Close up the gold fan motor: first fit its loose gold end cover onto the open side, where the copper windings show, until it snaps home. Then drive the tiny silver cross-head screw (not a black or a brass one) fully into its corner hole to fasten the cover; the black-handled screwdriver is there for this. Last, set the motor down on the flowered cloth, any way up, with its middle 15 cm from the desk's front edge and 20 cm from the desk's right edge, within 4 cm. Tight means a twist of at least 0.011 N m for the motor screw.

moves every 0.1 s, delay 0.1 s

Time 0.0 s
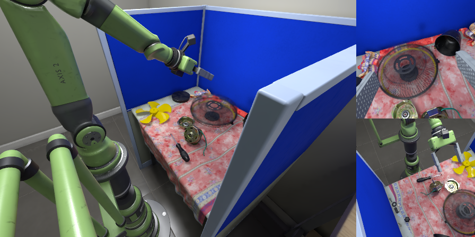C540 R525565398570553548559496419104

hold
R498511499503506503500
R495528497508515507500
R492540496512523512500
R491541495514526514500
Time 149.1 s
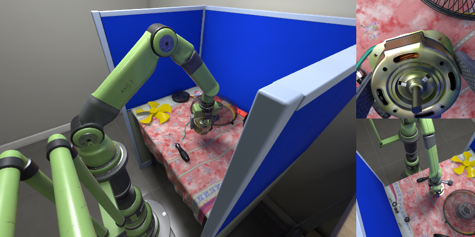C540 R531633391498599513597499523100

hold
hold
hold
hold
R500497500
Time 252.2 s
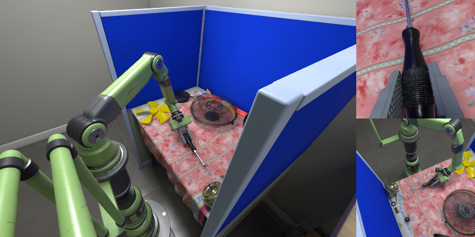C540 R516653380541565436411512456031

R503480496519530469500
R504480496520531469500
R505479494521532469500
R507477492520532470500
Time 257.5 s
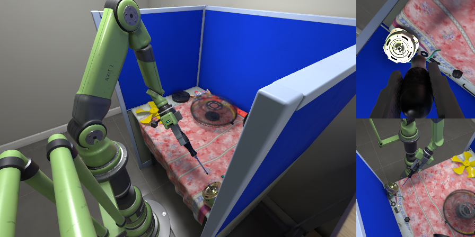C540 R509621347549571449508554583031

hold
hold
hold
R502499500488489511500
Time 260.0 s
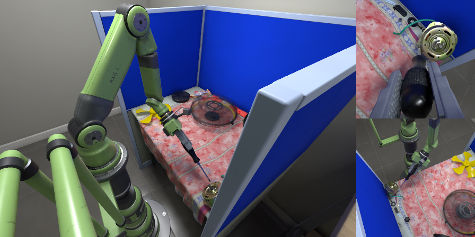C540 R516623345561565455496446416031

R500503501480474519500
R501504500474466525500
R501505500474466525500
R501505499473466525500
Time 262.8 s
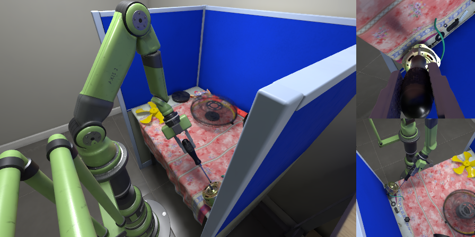C540 R515626345550575457586462534031

R502502500
R504504499500501500500
R505505498
R504504498
R502502498
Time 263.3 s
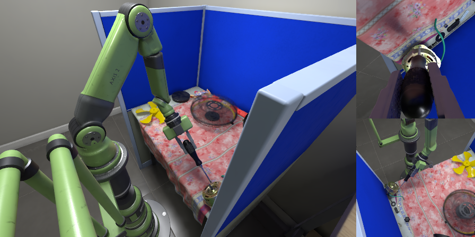C540 R516628344550575456586462534031

hold
hold
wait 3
R499500500
hold
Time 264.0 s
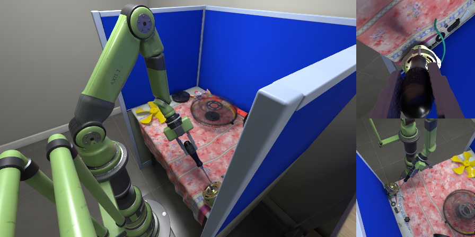C540 R517628344550575456586462534031

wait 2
R500499501
R501499501
R502500501
hold
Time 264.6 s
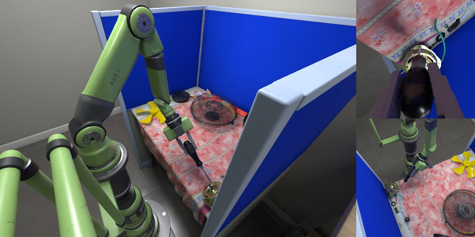C540 R516628344550575456586462534031

hold
hold
R500500500502502498500
R501500500505506495500
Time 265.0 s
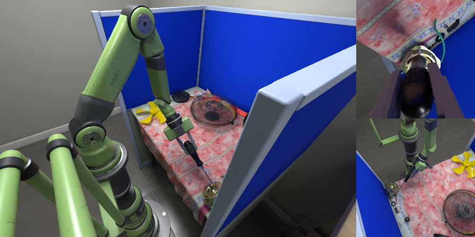C540 R517628344550575456586462534031

R501500500512516488500
R502499500520527480500
R502498500527535474500
R503498499530539471500
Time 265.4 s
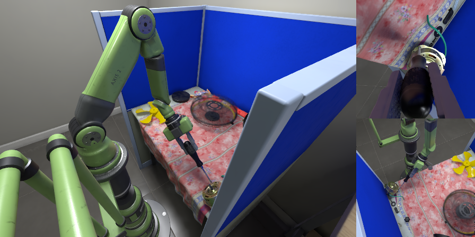C540 R517628344553573458581442502031

R502498499531541470500
R502497498532541469500
R501497498531540470500
R501497497531540470500
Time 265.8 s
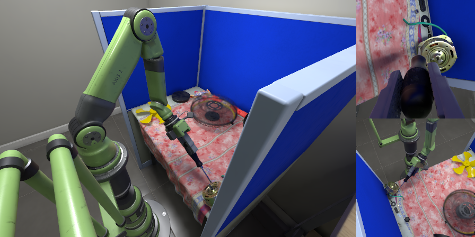C540 R518627343559569458538430439031

R500498498532541470500
R500498497530539471500
R500499498520526482500
R500499499508511492500
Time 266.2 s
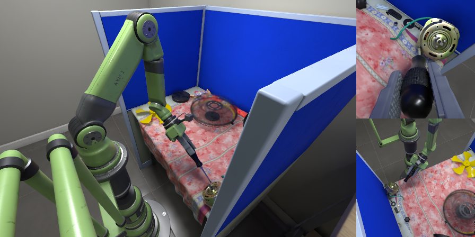C540 R518627342561564453475459412031

hold
R500500500500500500500
hold
hold
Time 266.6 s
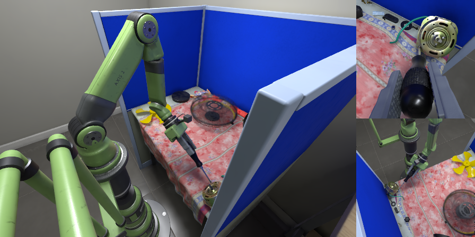C540 R518627342561564452469463412031

R500499501
R500498501
R500498501
hold
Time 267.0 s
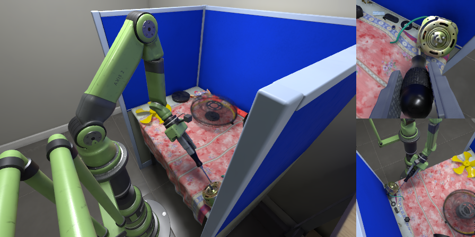C540 R518626343561564452469463412031

R501500499
R501501499
R501501499
R501501499
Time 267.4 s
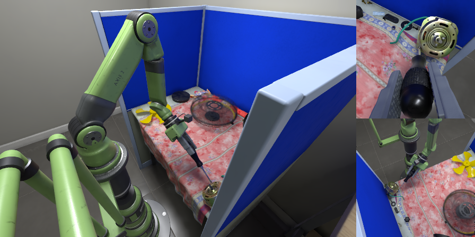C540 R519626342561564452469463412031

hold
hold
hold
R500500500501501498500
R500500499503505496500
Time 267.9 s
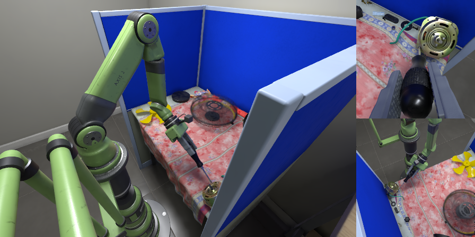C540 R519626342561564452469464412031

R500500498512516489500
R500499498521527480500
R498500497527535474500
R498500497529538472500
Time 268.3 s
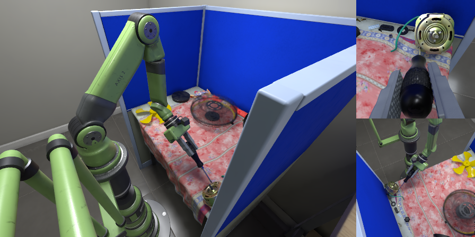C540 R519626341560562449443488418031

R498500497530539472500
R497501498530539472500
R497501498530539471500
R497502499530539471500
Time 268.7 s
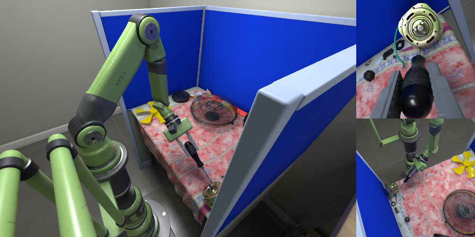C540 R518627341555562444417542463031

R497502499530539471500
R497503500531539471500
R498503500531539471500
R498503501531539471500
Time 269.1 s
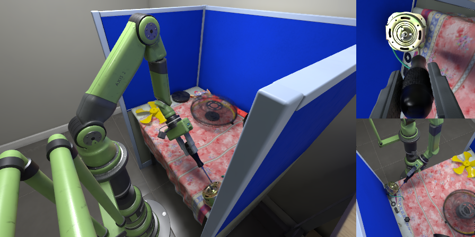C540 R517627340550565442438573528031

R498503502530540471500
R499503502530539472500
R499502502530539472500
R500502502531539472500
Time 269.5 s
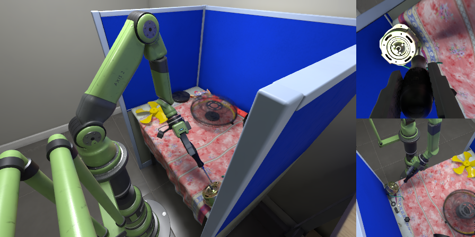C540 R516628341546570445495564577031

R500502503531540471500
R501502503530540471500
R502501504530540471500
R502501503528537473500
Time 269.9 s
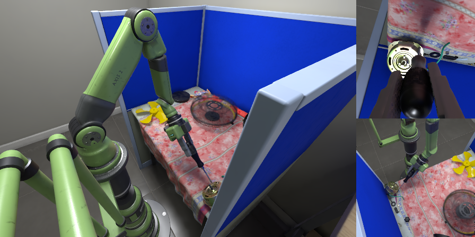C540 R516629342546574451556519581031

R501500502519525482500
R500500500509511492500
R500500500
hold
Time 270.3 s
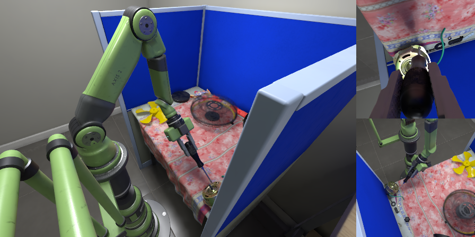C540 R517629343548575454577489563031

hold
R498497502
R496495504498498502500
R495494504489485511500
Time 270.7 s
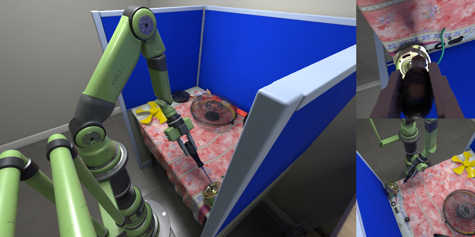C540 R516629343547575454577489563031

R496496501478471521500
R497497499471463527500
R497497498469461529500
R498497498469460529500
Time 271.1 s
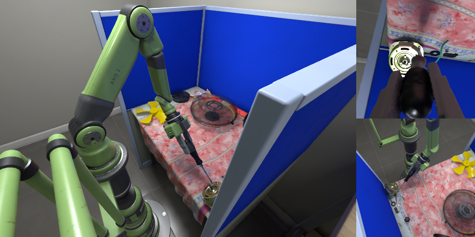C540 R515627344545574450546529584031

R499497498469460529500
R500497498469460529500
R500497498469460529500
R501497498469460530500
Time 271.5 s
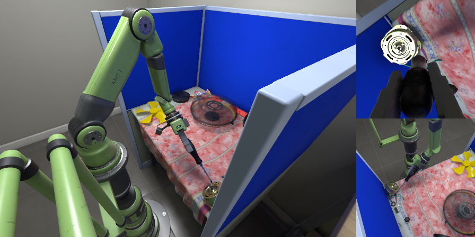C540 R514626343546569444483569571031

R502497498469460529500
R503497499470461529500
R502498500469460529500
R503498501469461529500
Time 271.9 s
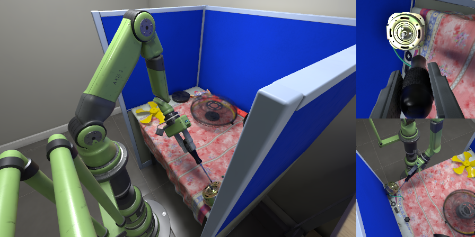C540 R515625342551564442430570516031

R503498501469460529500
R503498501470461529500
R502499502469461529500
R503500503469460529500
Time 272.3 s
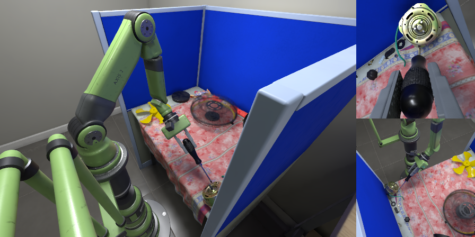C540 R516624343557561445419531451031

R502500503469460529500
R502500502470460529500
R501501503470461529500
R501502503469461529500
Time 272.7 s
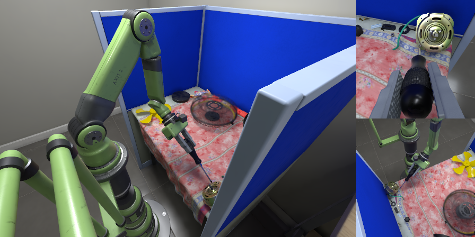C540 R517624344561563451456475414031

R500502503469461529500
R500502502470461529500
R499502502470461529500
R499502502470460529500
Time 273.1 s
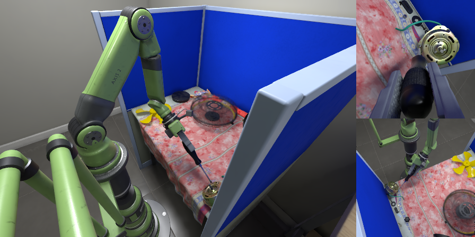C540 R517625345560567456519435426031

R498503501469460529500
R498503500469460529500
R498503500469461529500
R499503499470461529500
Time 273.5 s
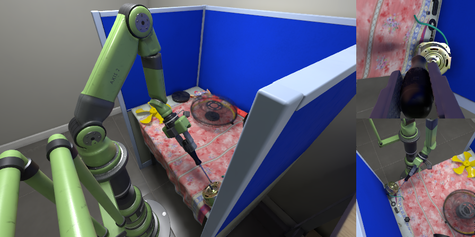C540 R516627345555572458572434481031

R499503498471463527500
R500503498481474518500
R501503498491489508500
hold
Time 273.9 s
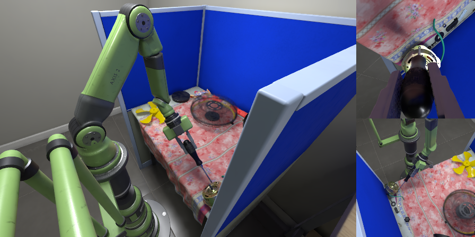C540 R516628345551575457586460533031

hold
hold
R501500499
R502501499
R502502498
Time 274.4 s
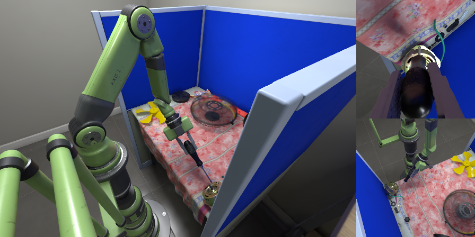C540 R517628344551574456586461534031

R502502499
R502502498502502499500
R502502499505505496500
R502500499512516488500
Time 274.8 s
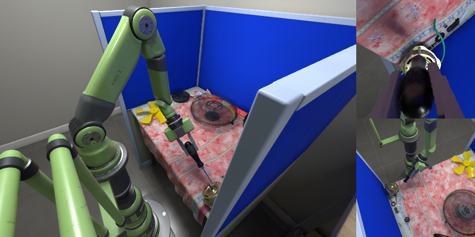C540 R518629344551575457586460531031

R502500500520527480500
R503499499527535475500
R503498499529538472500
R503498498530540471500
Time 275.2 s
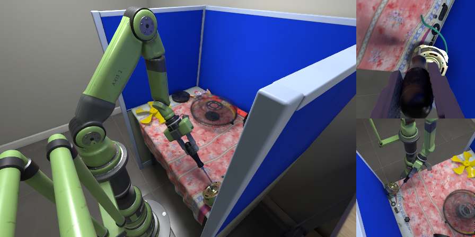C540 R519629344555572459575435487031

R502498498531540471500
R502498497531540471500
R501498496530540471500
R501498496531541471500
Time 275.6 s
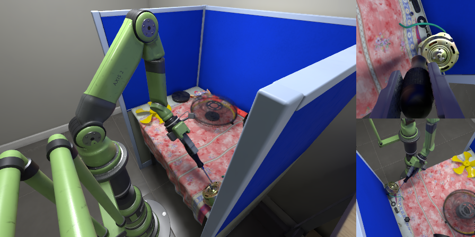C540 R519628343560567457525433430031

R500498496531541471500
R500499496531540471500
R499500496531540471500
R498500496530540471500
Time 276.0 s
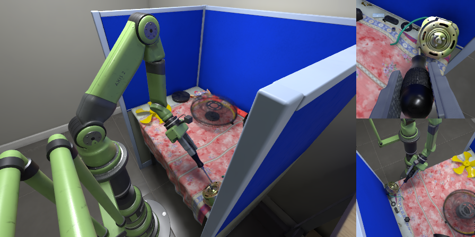C540 R519627342561563452460472413031

R498500497530540472500
R498501497531540471500
R498501497531540471500
R497502497531540471500
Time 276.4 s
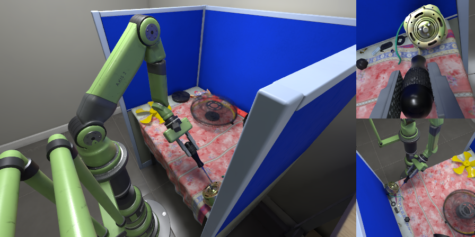C540 R519627341558561445420527446031

R497502498531540471500
R497502498531540471500
R498503499531540471500
R498503500531540471500
